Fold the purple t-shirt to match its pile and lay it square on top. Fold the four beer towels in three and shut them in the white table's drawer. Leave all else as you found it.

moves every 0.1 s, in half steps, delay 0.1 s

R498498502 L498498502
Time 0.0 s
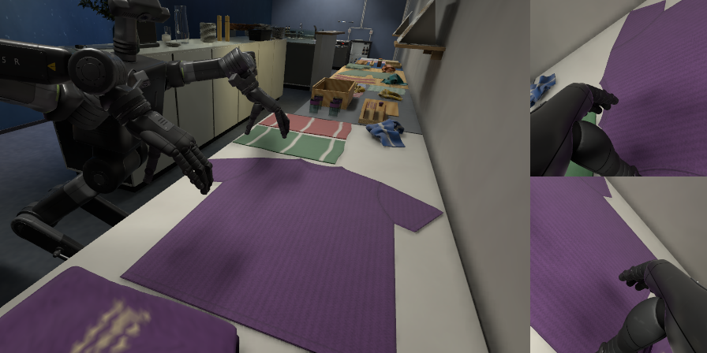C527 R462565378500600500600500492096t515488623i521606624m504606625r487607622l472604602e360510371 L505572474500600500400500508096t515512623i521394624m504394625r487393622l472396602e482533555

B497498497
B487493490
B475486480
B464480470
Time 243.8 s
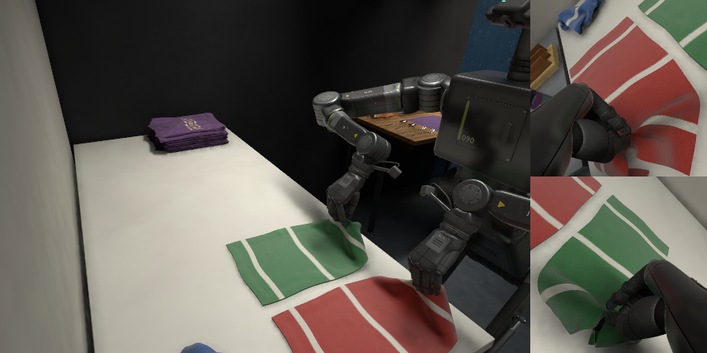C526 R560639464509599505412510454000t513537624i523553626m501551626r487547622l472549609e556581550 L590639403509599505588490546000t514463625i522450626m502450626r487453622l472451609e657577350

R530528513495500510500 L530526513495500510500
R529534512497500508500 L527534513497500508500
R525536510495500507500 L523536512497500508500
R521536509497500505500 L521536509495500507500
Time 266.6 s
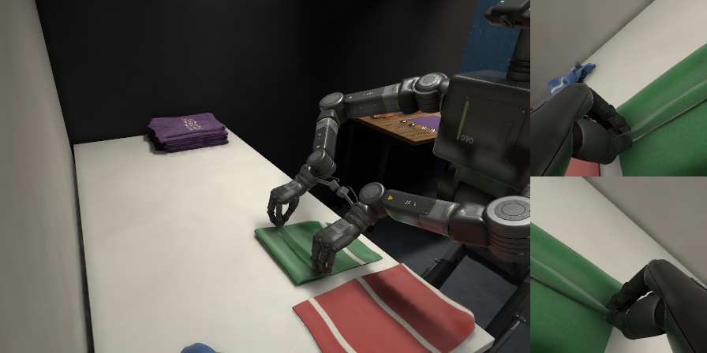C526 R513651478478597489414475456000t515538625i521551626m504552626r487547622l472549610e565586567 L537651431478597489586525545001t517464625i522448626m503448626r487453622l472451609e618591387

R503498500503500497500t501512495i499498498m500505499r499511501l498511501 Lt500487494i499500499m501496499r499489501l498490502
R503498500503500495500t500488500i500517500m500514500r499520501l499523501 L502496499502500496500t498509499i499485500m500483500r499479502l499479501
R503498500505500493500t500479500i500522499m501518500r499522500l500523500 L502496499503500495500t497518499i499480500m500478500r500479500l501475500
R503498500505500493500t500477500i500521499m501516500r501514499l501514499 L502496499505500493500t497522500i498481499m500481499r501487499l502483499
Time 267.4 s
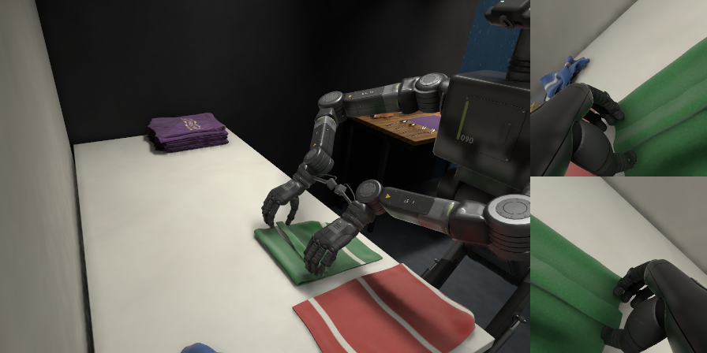C526 R513651478486599493412484455043t515518624i521576625m504575625r488574622l472576609e564584565 L537651431486599492588516545044t515483625i521424626m504424625r487426621l472423610e617590387

R503498500505500493500 L503498503503500495500
R503498500503500495500 L503498500503500495500
R502498499502500496500 L503496500502500496500
R502496499
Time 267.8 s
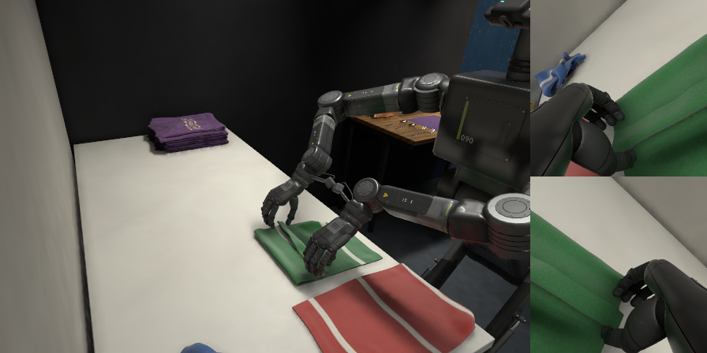C526 R514651478490599495412489454042t515518625i521575625m504576625r488575622l472578609e563583565 L537651432490599495588511546042t515482625i521425625m504425625r487425621l472422609e617589387

hold
L502498499
hold
hold
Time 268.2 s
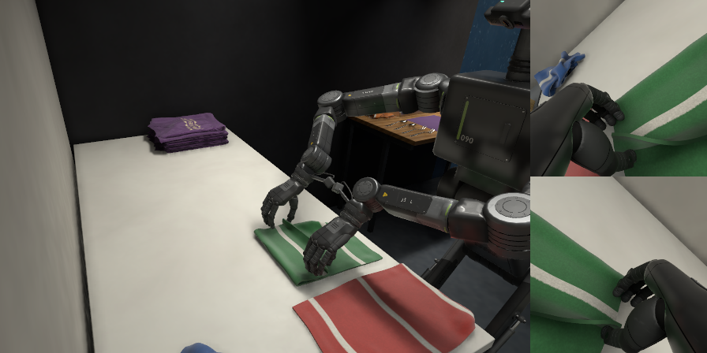C526 R514651478491599496412490454042t515518625i521575625m504576625r488575622l472578609e563583564 L537651432491599495588511546042t515482625i521425625m504425625r487425621l472422609e617589387

hold
R510494502502500499500 L510496502502500499500
R517492507502500496500 L518494506503500497500
R526488512502500496500e505484515 L528490510502500496500
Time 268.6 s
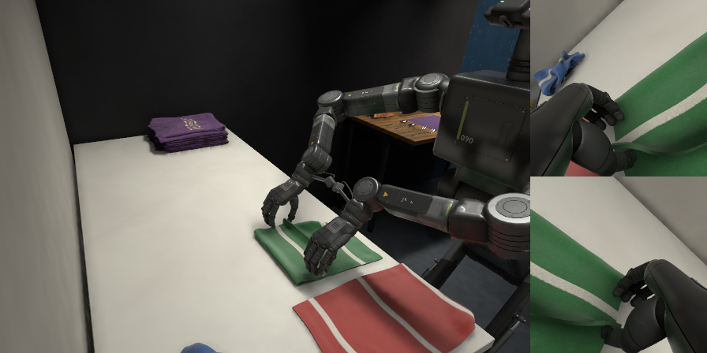C526 R515651478491600496412491454042t515518625i521575625m504576625r488575622l472578609e563583565 L538651432491600496588510546042t515482625i521425625m504425625r487425621l472422609e617589387

R532484515502500496500 L536486514503500495500
R540480518503498495500 L543484516503500495500
R545478522503500495500 L550482518503500495500e504494489
R548470522502500496500 L554476519502500496500e502490487
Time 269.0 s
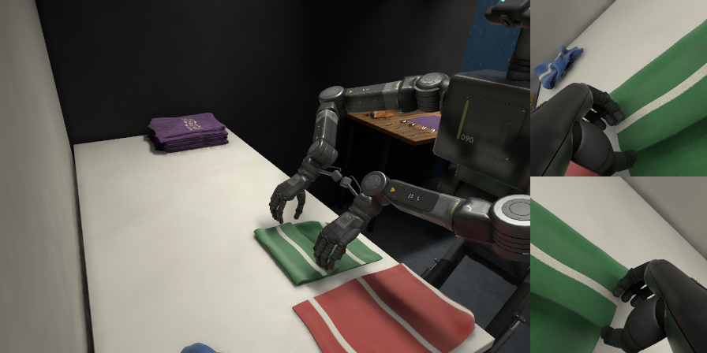C526 R521648482495600498411494454042t515518625i521575625m504576625r488575622l472578609e564580568 L546648435495600498589506546042t515482625i521425625m504425625r487425621l472422609e618589385

R548468522502500496500 L554472517502500496500
R550468521502500496500 L556474515502500496500
R548474519 L553476515
R548482519 L556486515
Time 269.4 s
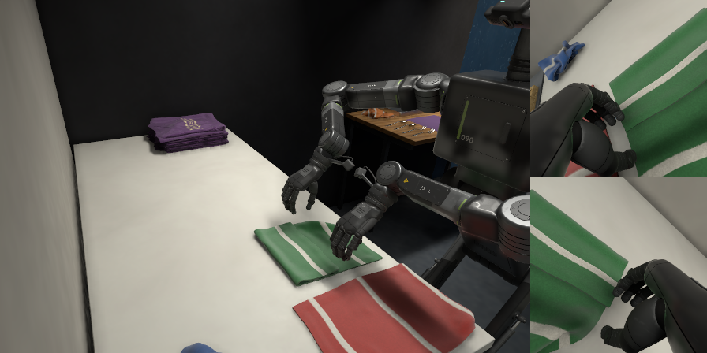C526 R531642487497600499411497454042t515518625i521575625m504576625r488575622l472578609e567576574 L557643439497600499589503546042t515482625i521425625m504425625r487425621l472422609e619587382

R548490519 L555494518
R550496518 L555504518e503508500
R550500515 L554508519e503508503
R543500513 L548510516
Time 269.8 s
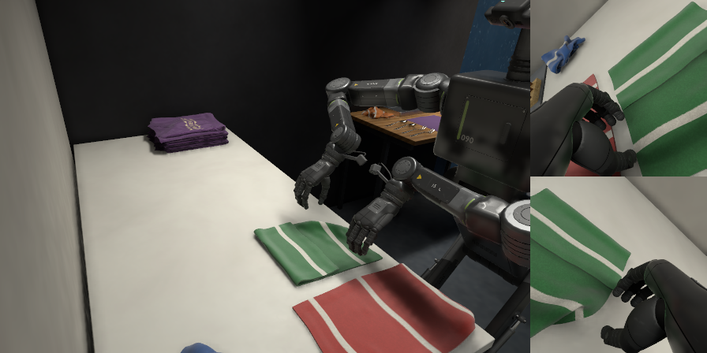C526 R541641491497600499411497454042t515518625i521575625m504576625r488575622l472578609e571575580 L568643443497600499589503546042t515482625i521425625m504425625r487425621l472422609e621589381

R538500510 L542512514
R529502506 L530512511
R521500503 L522510507
R511498501 L511504504
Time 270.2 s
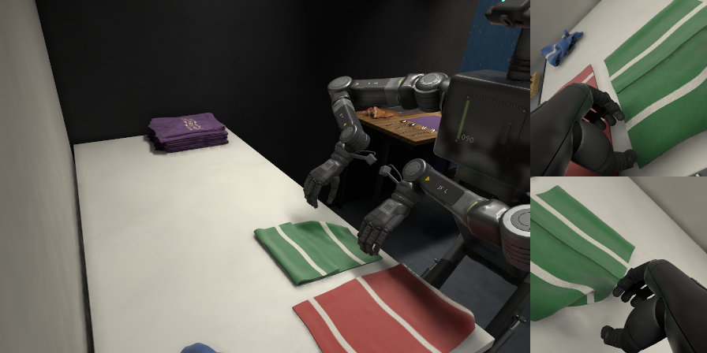C526 R548641493497600499411497454042t515518625i521575625m504576625r488575622l472578609e574574582 L575645446497600499589503546042t515482625i521425625m504425625r487425621l472422609e622592382

L506502500
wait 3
R502498499
hold
R503504500
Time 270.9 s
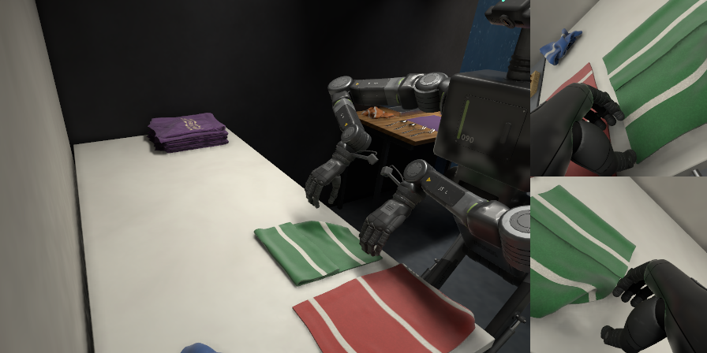C526 R549641493498600499411497454042t515518625i521575625m504576625r488575622l472578609e574574582 L576646446498600499589503546042t515482625i521425625m504425625r487425621l472422609e622593382

R503510500 L502500499
R504516499 L502502499
R504520499502498499500 L500506500502500499500
R506528498 L501508502
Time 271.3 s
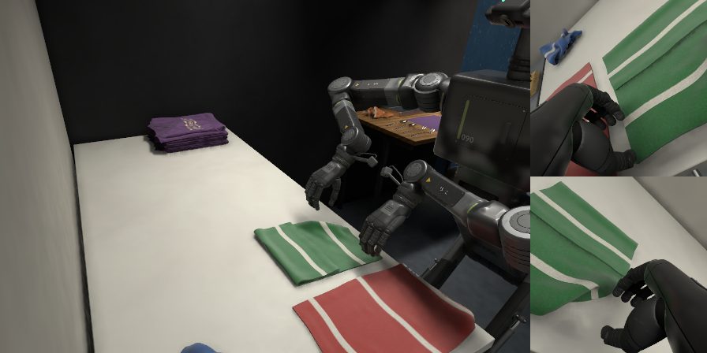C526 R549644494498600499411498454042t515518625i521575625m504576625r488575622l472578609e574575582 L576647446498600499589503546042t515482625i521425625m504425625r487425621l472422609e622593382

R507532496 L501512502
R512532492 L503516503500500500500
R512528487e490516485 L501518504
R511520482e487514482 L500516503
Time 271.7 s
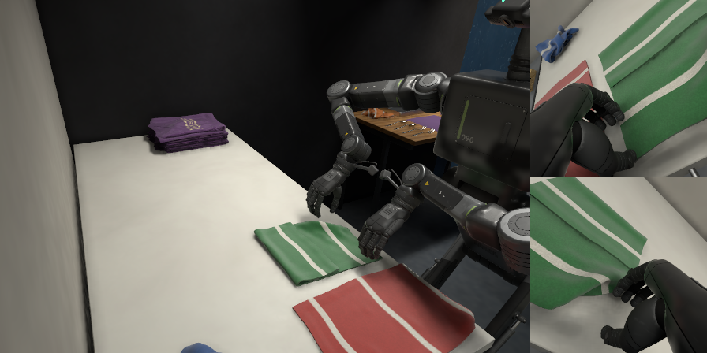C526 R551651493499600500412498453042t515518625i521575625m504576625r488575622l472578609e573578581 L576650447499600499589502546042t515482625i521425625m504425625r487425621l472422609e623595383

R510510481 L502512499
R508504482 L502506499
R505502485 L502504499
hold
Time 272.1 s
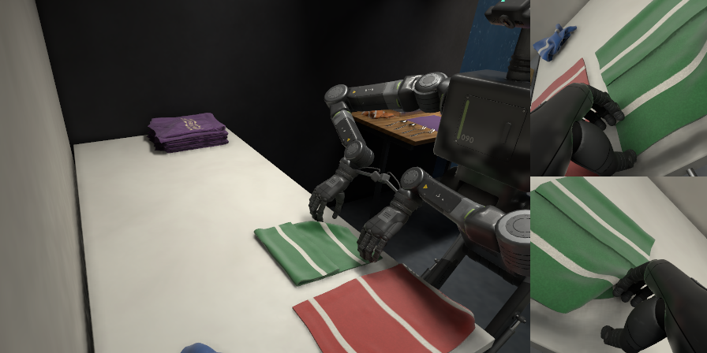C526 R552653489498600500412498453042t515518625i521575625m504576625r488575622l472578609e571581577 L576652447498600499589502546042t515482625i521425625m504425625r487425621l472422609e623596384

R502498496
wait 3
R502500499
R502502499
R502502499
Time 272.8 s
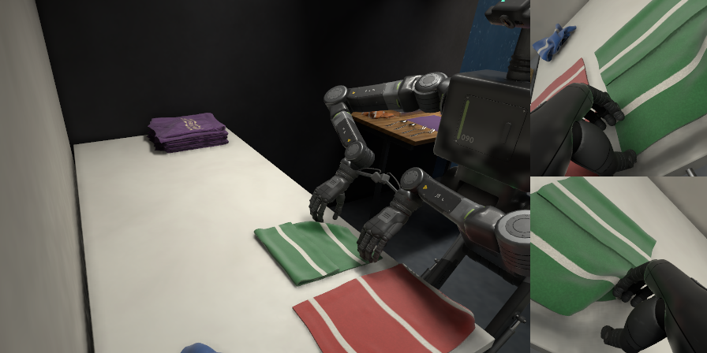C526 R553653488498600499412498453042t515518625i521575625m504576625r488575622l472578609e570582576 L576652448498600499589502546042t515482625i521425625m504425625r487425621l472422609e623596384

R502502499
R502502499
R502502499
R502502499
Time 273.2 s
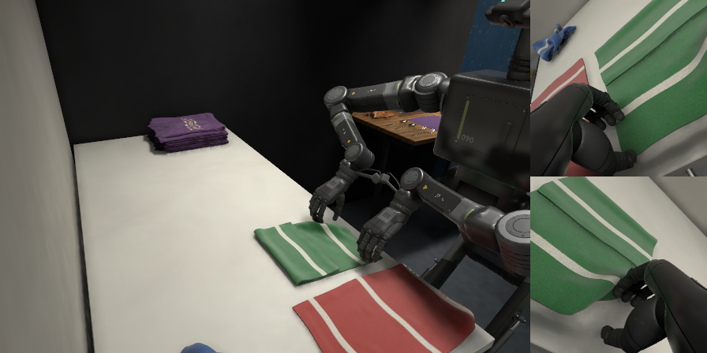C526 R553654488498600500412498453042t515518625i521575625m504576625r488575622l472578609e570582576 L576652448498600499589502546042t515482625i521425625m504425625r487425621l472422609e623596384

hold
hold
hold
R501500502
R500502503
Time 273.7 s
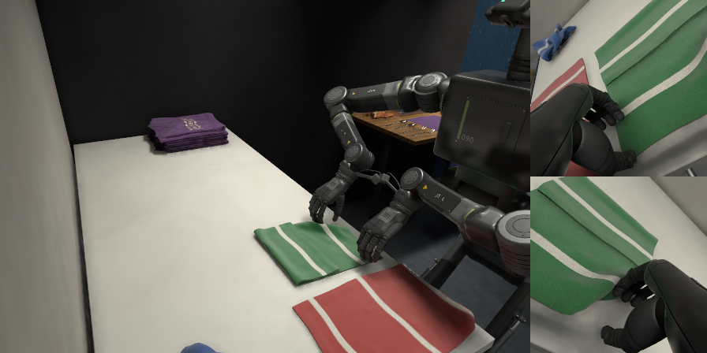C526 R552655488498600499412498453042t515518625i521575625m504576625r488575622l472578609e570582576 L576652447498600499589502546042t515482625i521425625m504425625r487425621l472422609e623596384

R500502506
R499502508500502500500
R498502513
R496500517
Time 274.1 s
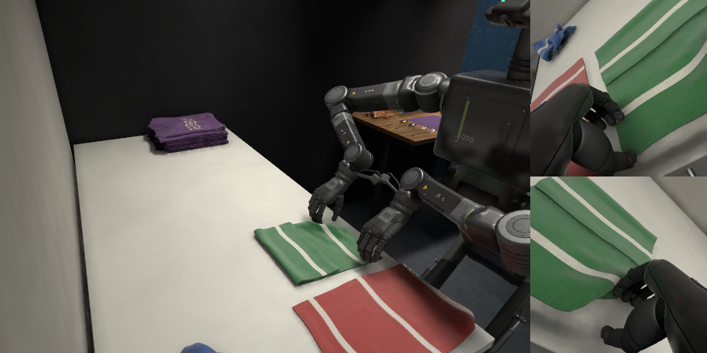C526 R552655490498600499411498454042t515518625i521575625m504575625r488575622l472578609e571582577 L576652447498600499589502546042t515482625i521425625m504425625r487425621l472422609e623596384

R496500520
R497502518m500499500
R497502518
R497500518
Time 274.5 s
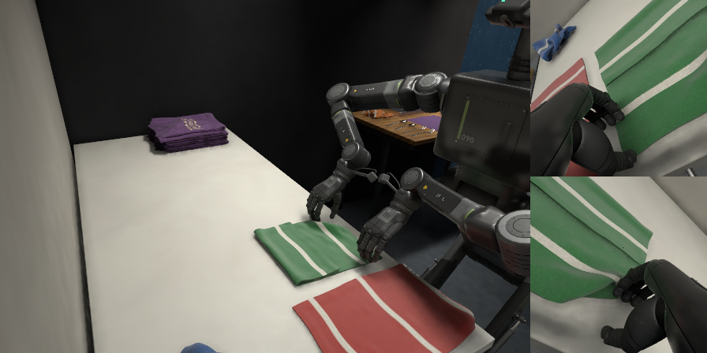C526 R551655494498600499411498454042t515518625i521575625m504575625r488575622l472578609e573580580 L576652448498600499589502546042t515482625i521425625m504425625r487425621l472422609e623596384

R497500518
R497502518
R499502517
R499502517
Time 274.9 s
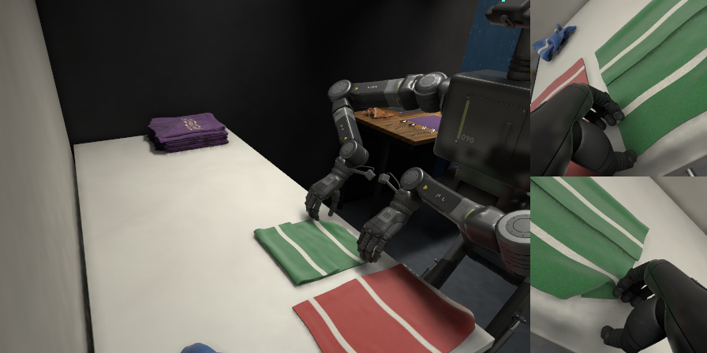C526 R550655497498600499411498454042t515518625i521575625m504575625r488575622l472578609e575578582 L576652448498600499589502546042t515482625i521425625m504425625r487425621l472422609e623596384

R501502513m500501500
R499500508
R500500506
hold
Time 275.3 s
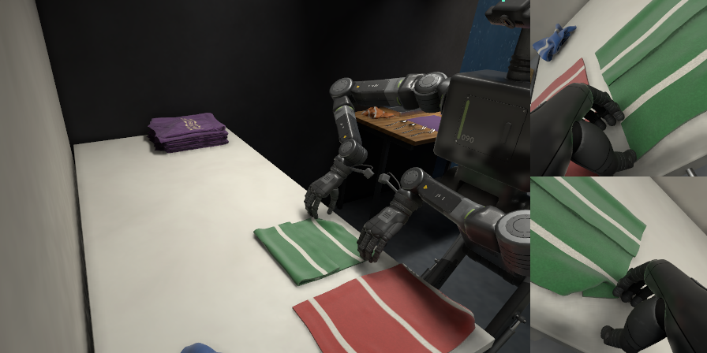C526 R550655500498600499411498454042t515518625i521575625m504575625r488575622l472578609e577576584 L576652448498600499589502546042t515482625i521425625m504425625r487425621l472422609e623596384

Ri500499500
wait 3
R500502500500496497500
R500502500500490497500
R500502503500484500500
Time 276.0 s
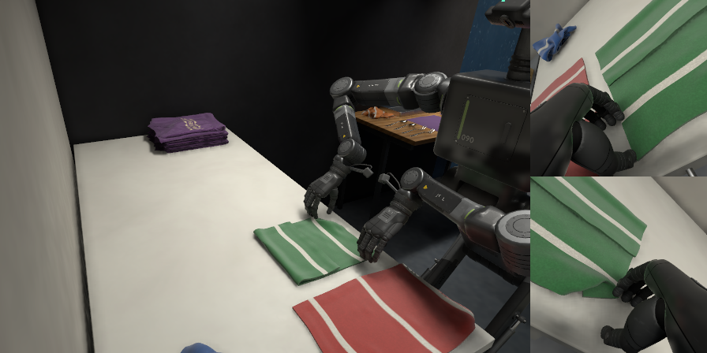C526 R550655500499600499412498452042t515518625i521575625m504576625r488575622l472578609e577576585 L576652447498600499589502546042t515482625i521425625m504425625r487425621l472422609e623596384

R500502503500478500500
R498502504502474499500
R497502503502472499500
R497502503502472499500
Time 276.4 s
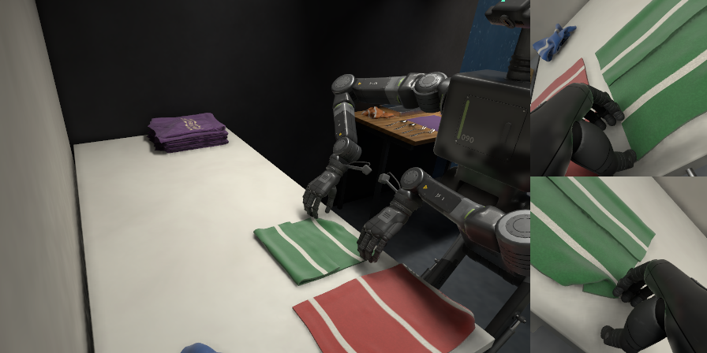C526 R549655501499600499421498439042t515518625i521576625m504575625r488575622l472578609e579573587 L576652448498600499589502546042t515482625i521425625m504425625r487425621l472422609e623596384

R497500503502470499500
R494500502500470500500m500500501
R494502502500472500500
R496502501502472499500
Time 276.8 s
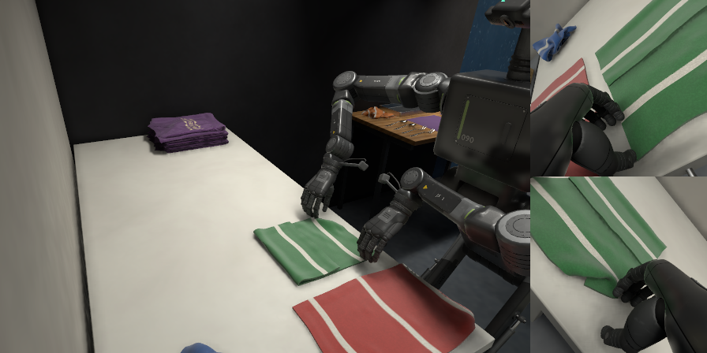C526 R548655502499600498435498424041t515518625i521575625m504574625r488575622l472578609e580570588 L576652448498600499589502546042t515482625i521425625m504425625r487425621l472422609e623596384

R496502501502470499500m500501500
R496502501500470500500m500502500
R494502500500470500500i501499500
R494500500502470499500
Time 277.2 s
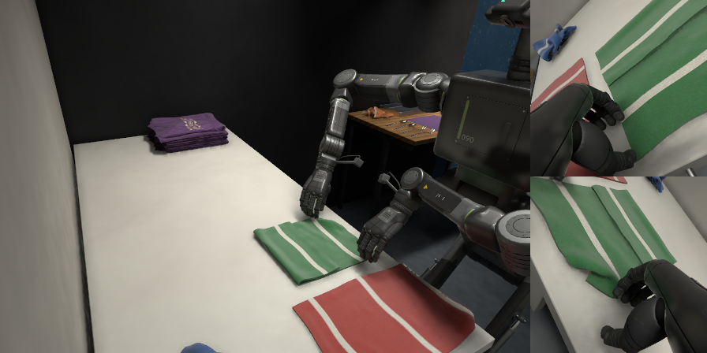C526 R547655502499600498452498412041t515518625i521575625m504574625r488575622l472578609e580569589 L576652448498600499589502546042t515482625i521425625m504425625r487425621l472422609e623596384

R494500500502472499500m500503501
R496502498500476500500
R497502497500482500500
R499502498502486499500
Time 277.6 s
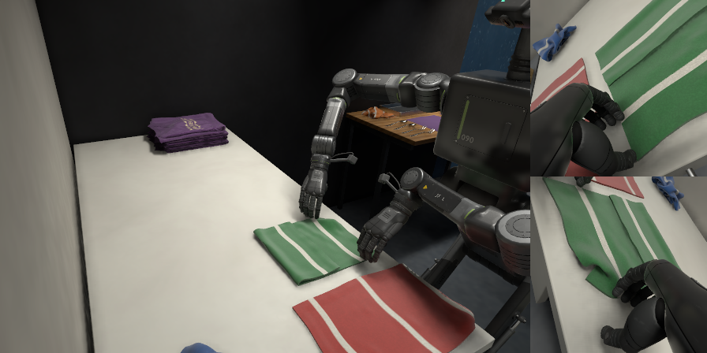C526 R545655502499600498469498405041t515518625i522575625m504575625r488575622l472578609e579568588 L576652448498600499589502546042t515482625i521425625m504425625r487425621l472422609e623596384

R499502498502490499500i499499500m499503500
hold
hold
hold
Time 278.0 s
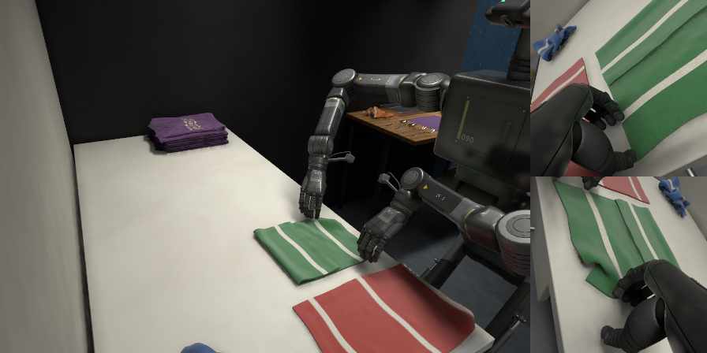C526 R545655502500600498474498403042t515518625i521575625m503576625r488575622l472578609e578568587 L576652447498600499589502546042t515482625i521425625m504425625r487425621l472422609e623596384

hold
R502496499500504500500m501501501
R502490496498510501500
R503484492497516503500 L499498498
R504480489497520503500i500501500m500499500 L497498500
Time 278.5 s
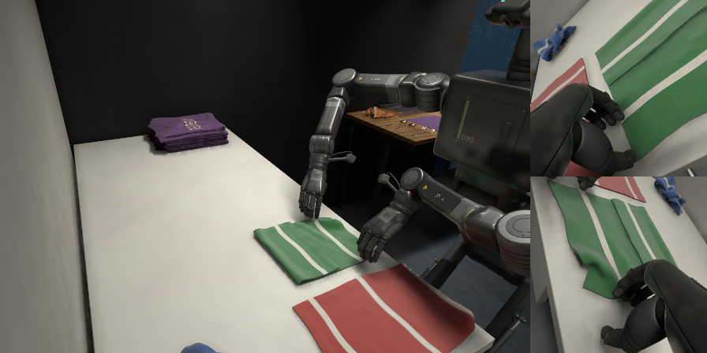C526 R545654502499600497470497405042t515518625i521574625m504577626r488575622l472578609e579568588 L576652448498600499589502546042t515482625i521425625m504425625r487425621l472422609e623596384

R504480486497526503500m500498499
R504482483495530504500 L498498501
R504486483493532504500 L498498501
R504488480493532504500
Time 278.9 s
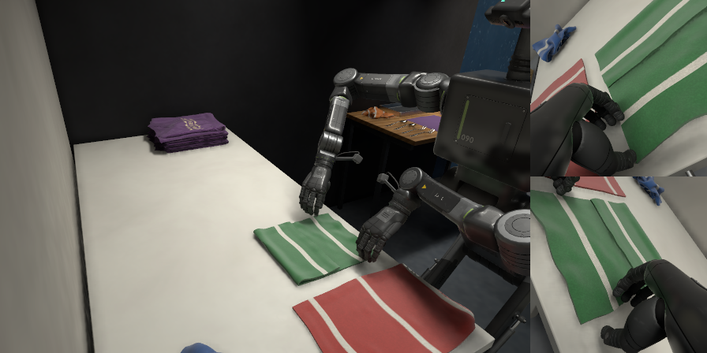C526 R546651499496600494453493412042t515518625i521575625m504575625r488575622l472578609e580568589 L575652448498600499589502546042t515482625i521425625m504425625r487425621l472422609e623596384

R504490480494534505500 L500498500498500501500
R504492478494534505500 L497498500e491494505
R504494478494534505500
R507494478495532507500 L498500501
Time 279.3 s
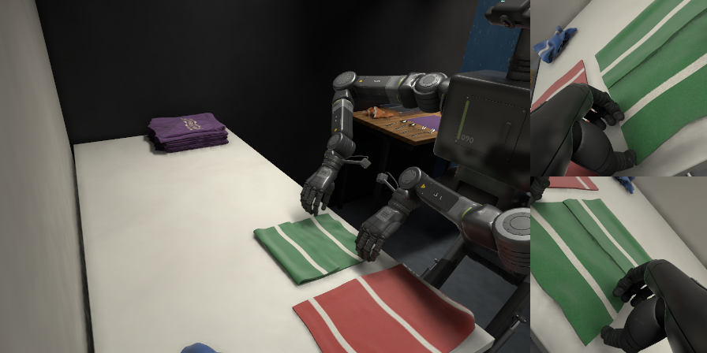C526 R546650495492599491433488426042t515518625i521575625m504575625r488575622l472578609e580571588 L575652448498600499589503546042t515482625i521425625m504425625r487425621l472422609e622596385

R509498479495532507500
R509504479495532507500 L498498501
R508510482495530507500 L497500503
R505516485497524505500
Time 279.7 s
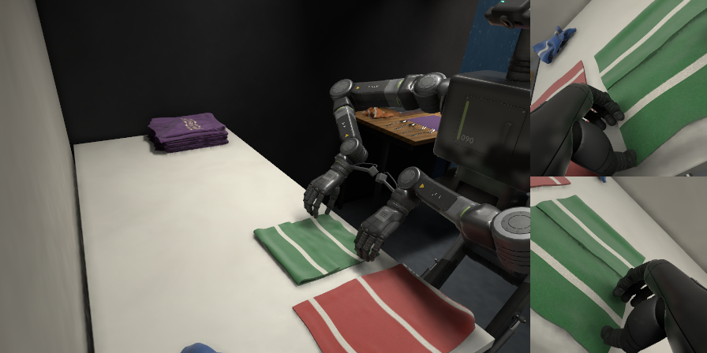C526 R547650491485598490419482444042t515518625i521575625m504575625r488575622l472578609e577577584 L574652448498600499589503546042t515482625i521425625m504425625r487425621l472422609e622596385

R506518489498518504500 L500500503
R506514492500512503500 L498500501
R503506495500506500500 L500500500
hold
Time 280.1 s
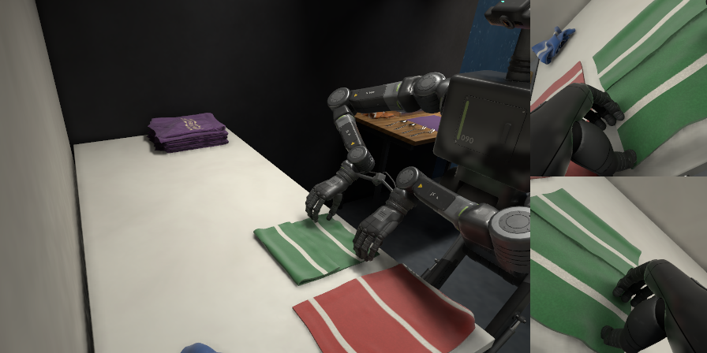C526 R548653489481598490413479454042t515518625i521575625m504575625r488575622l472578609e575584580 L574653449498600499589503546042t515482625i521425625m504425625r487425621l472422609e621596386

R502500499
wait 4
R500500500
hold
Rt501500500
R500500497
hold
hold
R502500499
hold
hold
R502502499
hold
Rt500499500
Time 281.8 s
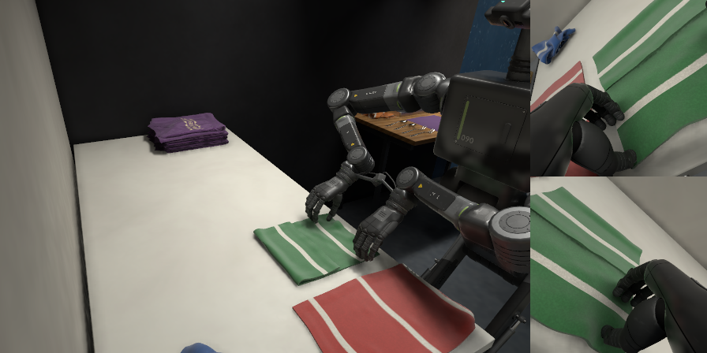C526 R548654489482598491413480455041t515519624i521575625m504575625r488575622l472578609e575585580 L574653449498600499589503546042t515482625i521425625m504425625r487425621l472422609e621596386

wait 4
R500500500
R501500502
R501500504
R502502509
R504502510t499498500
R505502515
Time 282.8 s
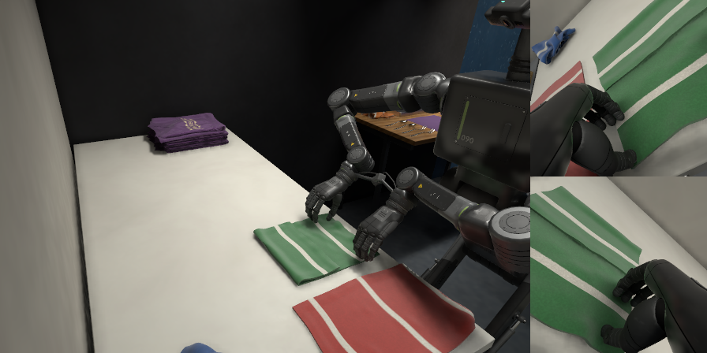C526 R548654490482598491413480455041t516520624i521575625m504575625r488575622l472578609e575584580 L574653449498600499589503546042t515482625i521425625m504425625r487425621l472422609e621596386

R505502515t499497500
R503502516
R505502515t498496501
R503504513
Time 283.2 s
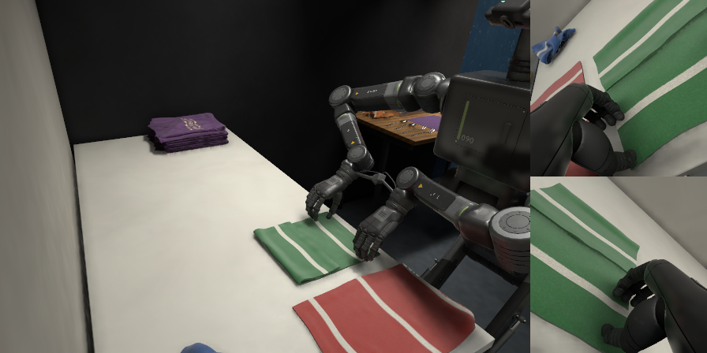C526 R549654493482598490413480455040t516520624i521575625m504575625r488575622l472578609e577582583 L574653449498600499589503546042t515482625i521425625m504425625r487425621l472422609e621596386

R504504510500500503500t498495501
R504504510
Rt497494500
Rt497493500
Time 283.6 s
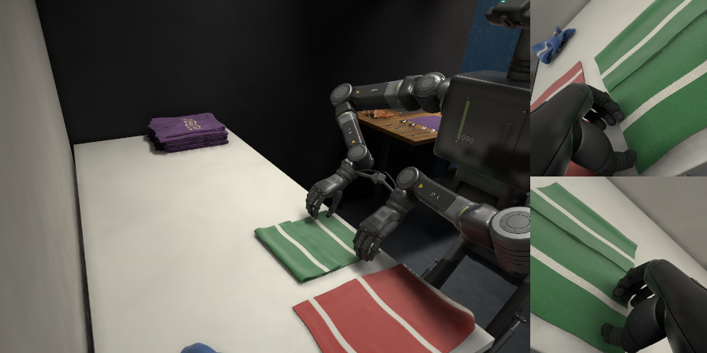C526 R549654495481598490413479455039t516521624i521575625m504575625r488575622l472578609e578581584 L574653449498600499589503546042t515482625i521425625m504425625r487425621l472422609e621596386

hold
Rt498493501
Rt498492501
R501502502502500499500
R501496502502500496500 L503496503
R503490503503500495500 L502494509
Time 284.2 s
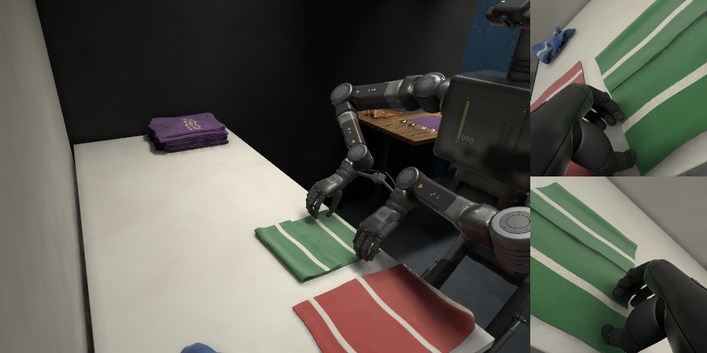C526 R549654495482598491413479455041t515519624i521575625m504575625r488575622l472578609e578581584 L574653449498600499589503546042t515482625i521425625m504425625r487425621l472422609e621596386

R502488506505500490500 L505494515502500499500
R505490509508500488500 L506496519
R506492513508500485500t501504500 L506498522
R507498518508500485500t501505500 L506502522
